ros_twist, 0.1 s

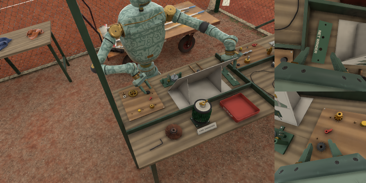R 488 -189 36, 55 30 -78, 47 -88 0, 52. L 626 439 52, 30 -6 -95, -18 -98 0, 71. Base. Camera 1354 -483 1025, -66 16 -73, 39 91 -15

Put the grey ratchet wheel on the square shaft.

right_twist: {linear: {x: 0.006, y: 0.000, z: -0.061}, angular: {x: 0.04, y: 0.00, z: 0.00}}
right_gripper: {position: 0.049}
left_twist: {linear: {x: 0.000, y: 0.000, z: 0.000}, angular: {x: 0.00, y: 0.00, z: 0.00}}
left_gripper: {position: 0.071}
cmd_vel: {linear: {x: 0.000, y: 0.000}, angular: {z: 0.00}}
